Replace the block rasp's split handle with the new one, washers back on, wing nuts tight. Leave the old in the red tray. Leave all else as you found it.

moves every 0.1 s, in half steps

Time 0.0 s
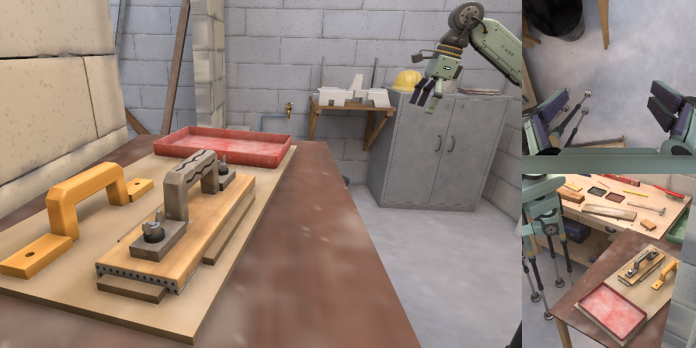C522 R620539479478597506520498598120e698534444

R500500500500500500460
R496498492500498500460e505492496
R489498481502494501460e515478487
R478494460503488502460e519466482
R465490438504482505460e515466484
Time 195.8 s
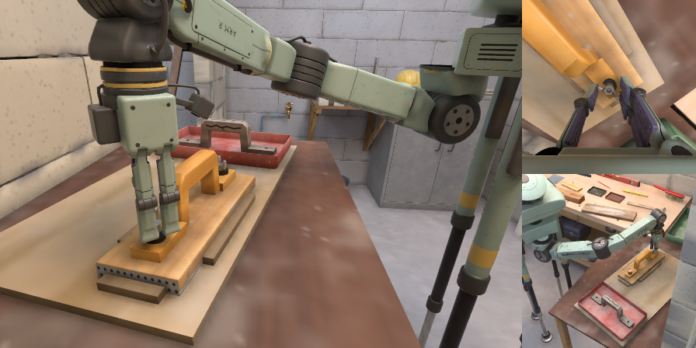C522 R470548336500600500551500414034e521510408

R500500503500614500500
R500500503501618498500
R500500503500616500500e499504502
R501500498500618500500
R501500498500616500500
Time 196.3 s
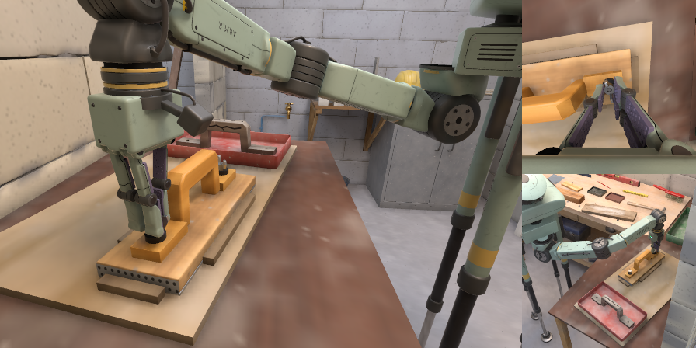C522 R470549337500600500451500413015e521510408

R501500498500614500500
R500500497499614502500
R500500497499616502500
R500500497499616502500
R500500497499614502500
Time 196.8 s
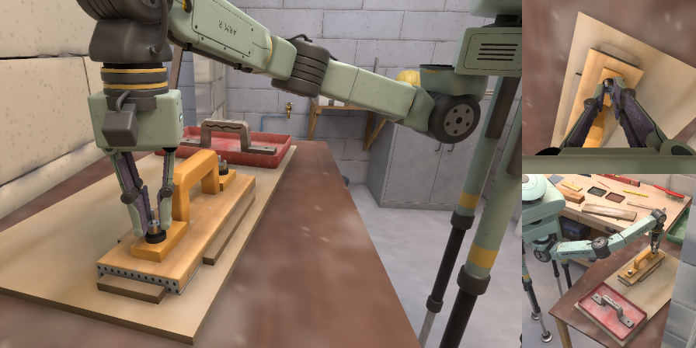C522 R470549337500600500400500498014e521509408

R500500497500616500500
R500500497502616501500
R498500496500614503500
R498500496500614503500
R497500498502614501500
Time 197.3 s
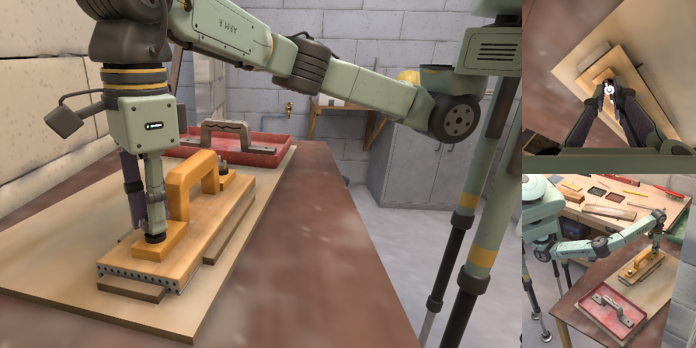C522 R470549337501600500439500579014e521508408

R498500499502616501500
R498500499502614501500
R498500499502616501500
R498500499502618501500
R498500499502614501500
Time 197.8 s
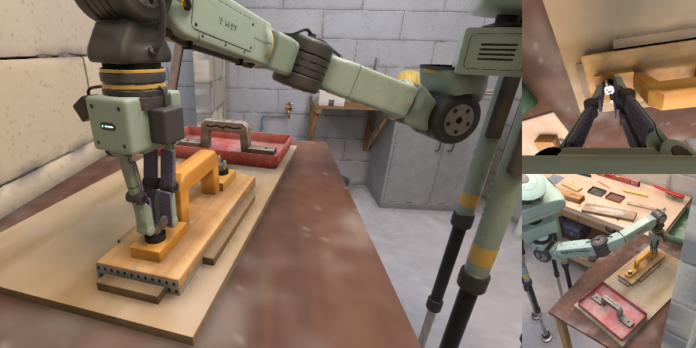C522 R470549336501600500548500588014e522507408

R500500500502616501500
R500500500502614501500
R500500500500614500500
R500500500500614500500
R500500500500608500510
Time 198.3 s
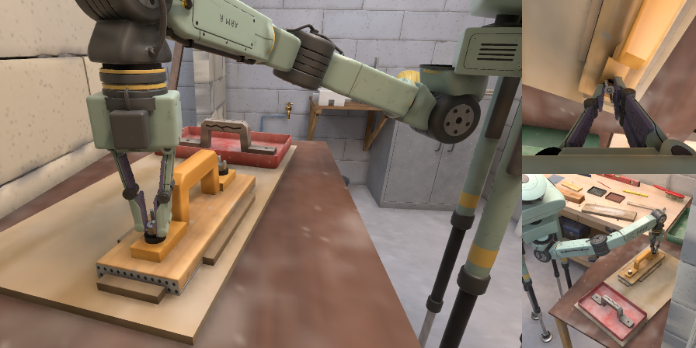C522 R470549336500600500600500502014e522505408

R500500500500574500506
R500500500500534500500
R499500502500510500500
hold
hold
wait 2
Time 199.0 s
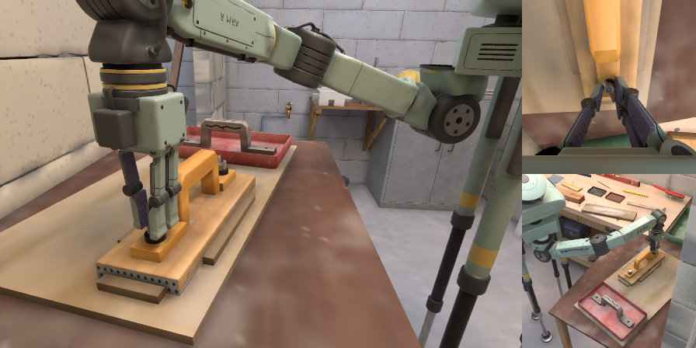C522 R470549336500600500595500468020e523504408

R500480500500484500518
R500462500500462500500
R500468500500432500500
R500488500502404501500
R498500499500388500500
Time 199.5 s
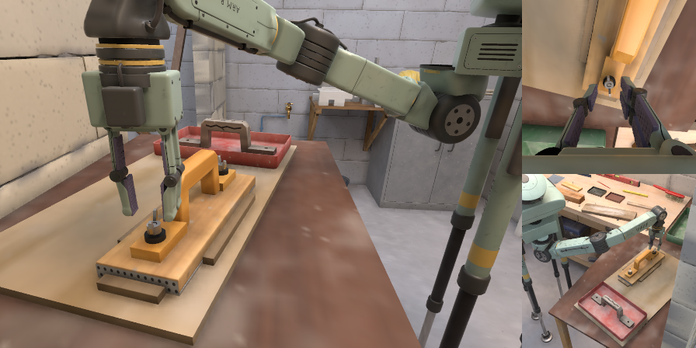C522 R470543337500600500600500503038e524503406

R501502498500386500500
R501500498500388500500
R500500500500386500500
R500500500500388500500
R500500500500388500500
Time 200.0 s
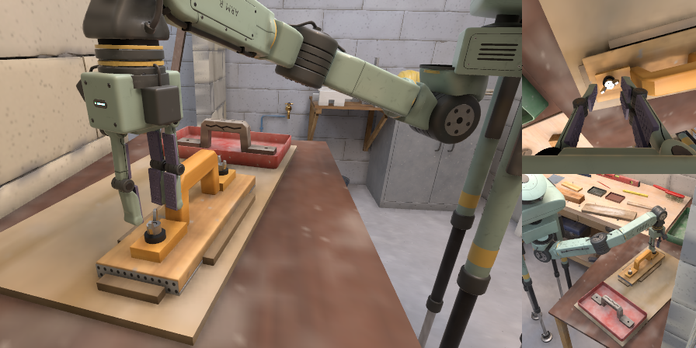C522 R470544336500600500540500592038e523504406

R500500500500386500500
R500500500500386500500
R501500498500386500500
R503500500500388500500
R502500501500390500500
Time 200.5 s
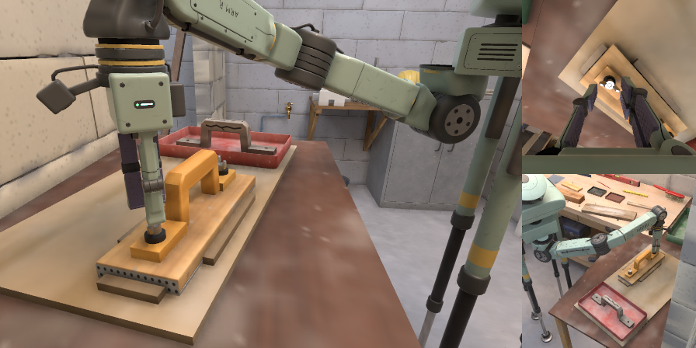C522 R470543336500600500442500582038e523506406

R499500502500386500500
R500500500500388500500
R500500500500386500500
R500500500500386500500
R499500502500388500500
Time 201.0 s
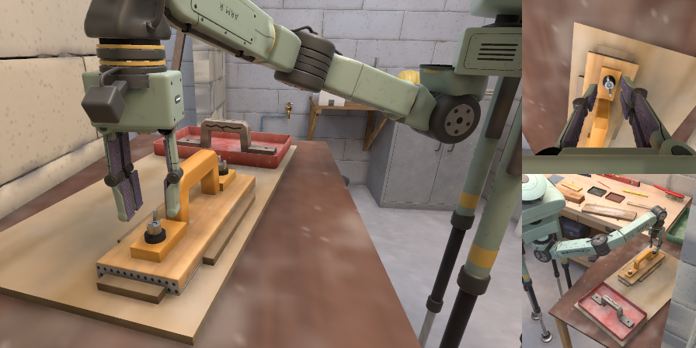C522 R470543336500600500400500492038e522507406

R500500500500388500500
R500500500500388500500
R500500500500388500500
R500500500500388500500
R499500502500388500500
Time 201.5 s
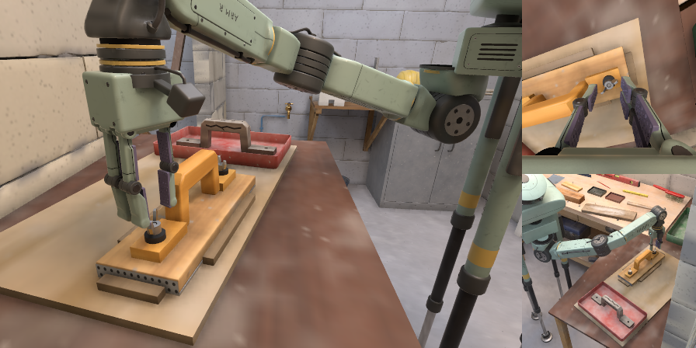C522 R470543336500600500455500411038e522507406

R499500502500388500500
R500502500500386500500
R500502500500384500500
R500500500500386500500
R500500500500394500500
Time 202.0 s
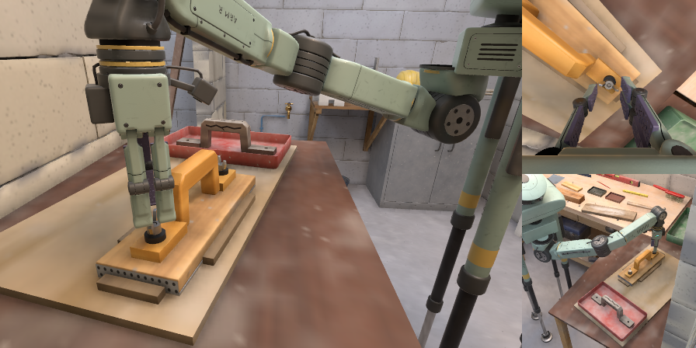C522 R470544337500600500545500411038e522508406

R500506500500434500500
R500516500
R500524500502496501500
R500526500
R500518500500500500500
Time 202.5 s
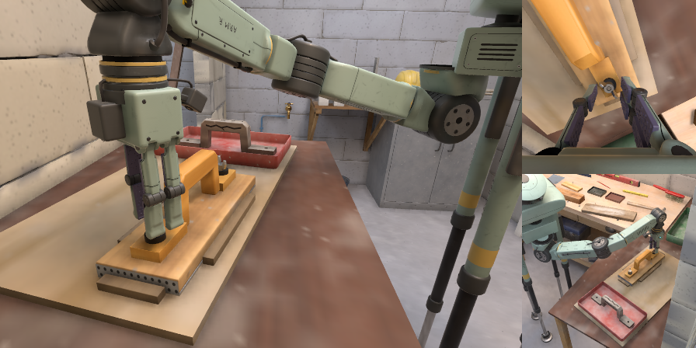C522 R470548337500600500576501435038e521510407

hold
hold
hold
R500500500500546500462
R500500500500594500500
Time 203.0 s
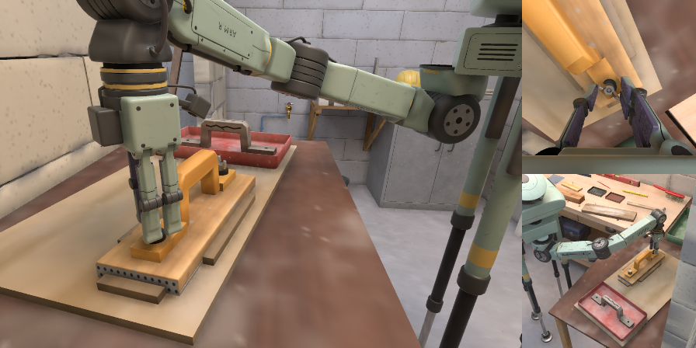C522 R470549337500600500560500420036e521511408

R500500500500614500500
R500500500500614500500e500502500
R500500503500618500500
R502500501500616500500
R501500498500614500500
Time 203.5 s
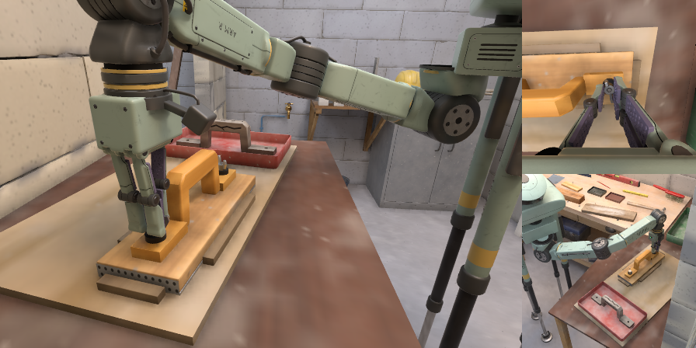C522 R470549337500600500461500408015e521510408

R501500498500616500500
R501500498500614500500
R502500497500614500500
R501500496499616502500
R501500496499618502500
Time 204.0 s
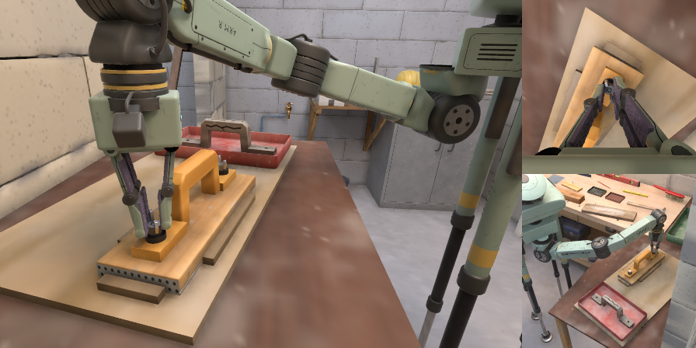C522 R470549337500600501401501488014e521509408

R501500496499614502500
R501500496499614502500
R500500497499616502500
R500500497499614502500
R498500496502614501500
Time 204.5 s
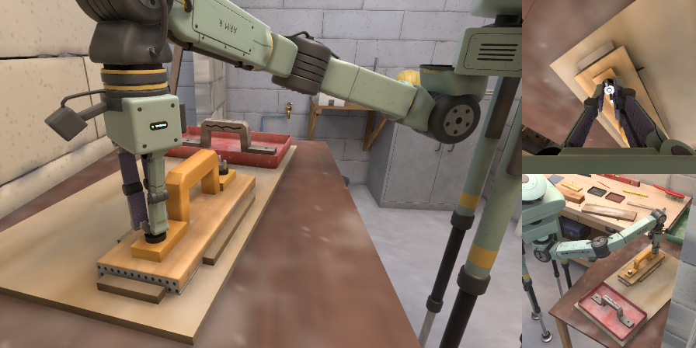C522 R470549337501600500440500580014e521508408

R498500496502616501500e502502494
R500500497500614503500
R498500499499616502500
R498500499500616500500
R498500499500618500500
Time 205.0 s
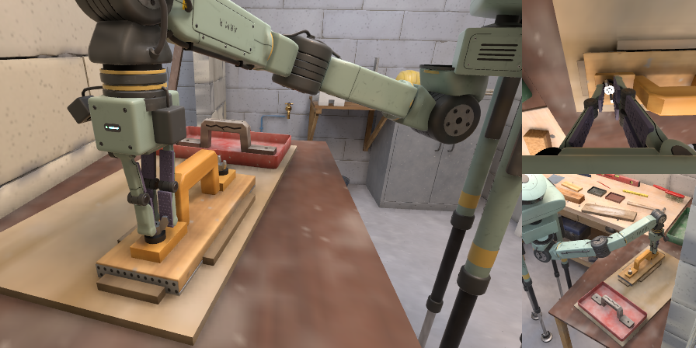C522 R470549336500600500539500592014e522508408

R498500499500618500500
R500500500500614500500
R500500500500616500500
R500500500500614500500
R500500500500614500500
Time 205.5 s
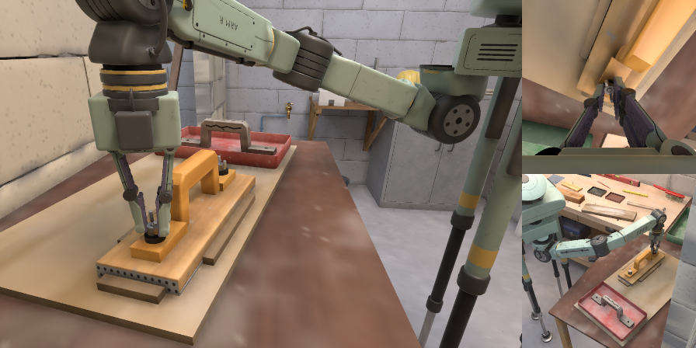C522 R470549336500600500599500514014e522506408

R500500500500608500510
R500500500500576500506
R500500500500536500500
hold
R500500500500502500500
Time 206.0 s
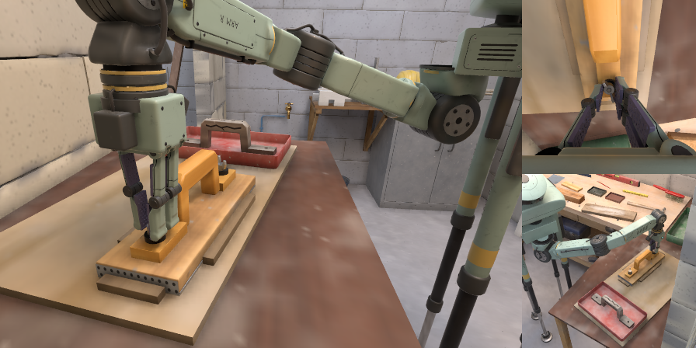C522 R470549336500600500595500468020e522505408

hold
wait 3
R500478500500484500518
R500462500500462500500
R500468500500434500500
R500490500500412500500
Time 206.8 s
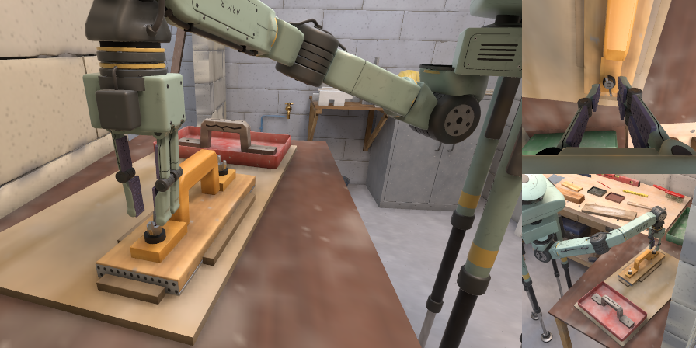C522 R470544336500600500600500494032e523503406

R497500500500400500500
R500502500500396500500
R500500500500398500500
R500500500500398500500
R500500500500398500500
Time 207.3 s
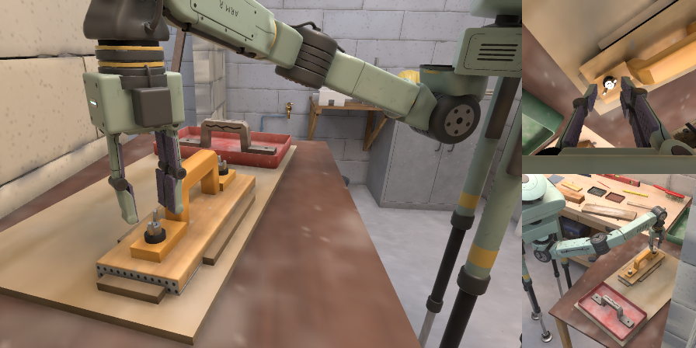C522 R470544336500600500566500575038e523505406

R501500498500396500500
R501500498500398500500
R500500500500398500500
R500500500500400500500
R500500500500396500500
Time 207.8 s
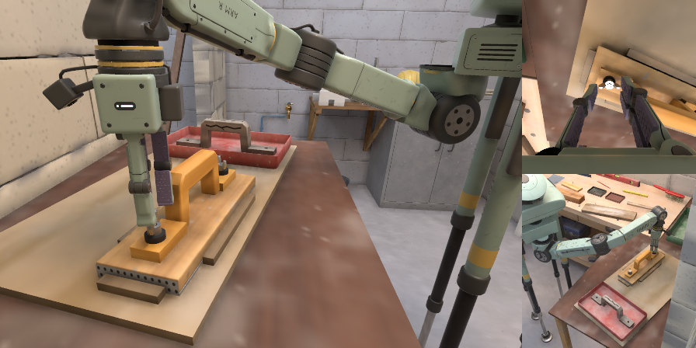C522 R470544336500600500479500598038e523506406

R502500501500398500500
R502502501500406500500
R500508500500438500500
R500516500
R500524500500496500500
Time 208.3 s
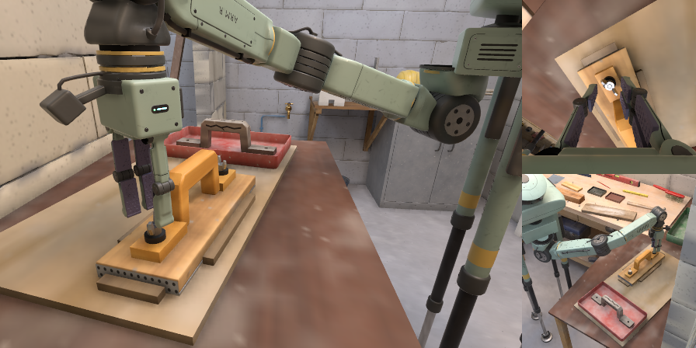C522 R470545336500600500424500565038e522507406

R500526500
R500518500
hold
R500500500
hold
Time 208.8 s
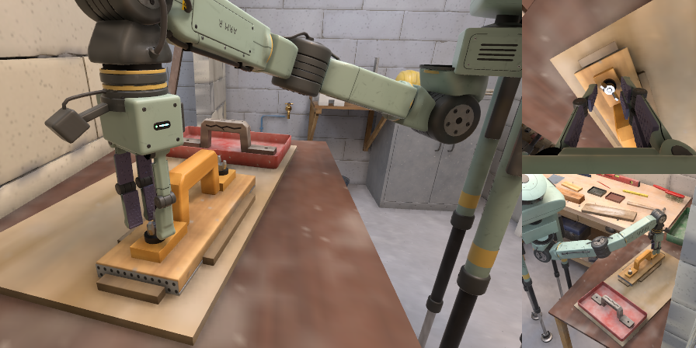C522 R470549336500600500424500565038e521509408

R500500500500506500462
R500500500500540500500
R500500500500576500500
R500500497500594500500
R501500496499598502500
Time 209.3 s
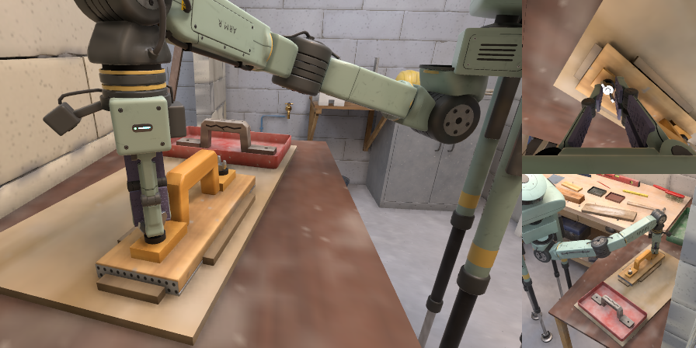C522 R470549336500600500469500595016e521508408

R501500496500600500500
R500500500500598500500
R500500500500600500500
R500500500500598500500
R500500500500598500500
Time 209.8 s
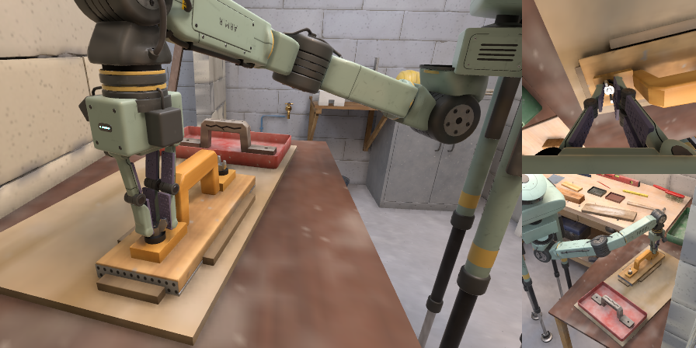C522 R470549336500600500554500584014e522507408

R500500500500596500500
R500500500500576500500
R500500500500554500500
R500500500500544500500
R500500500500542500500
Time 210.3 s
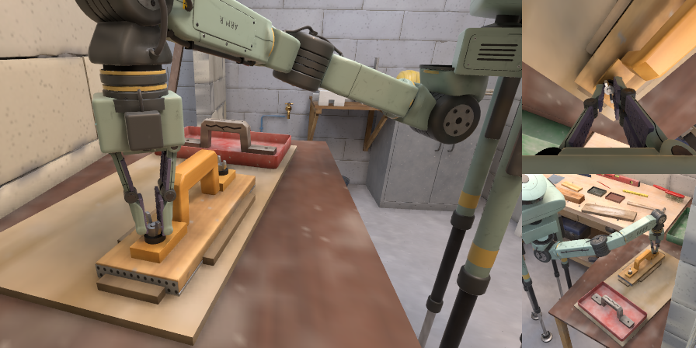C522 R470549336500600500591500540014e522506408

R500500500500542500500
R500500500500542500500e497506498
R500500500500544500500
R500500500501542498500
R500500500501528498500
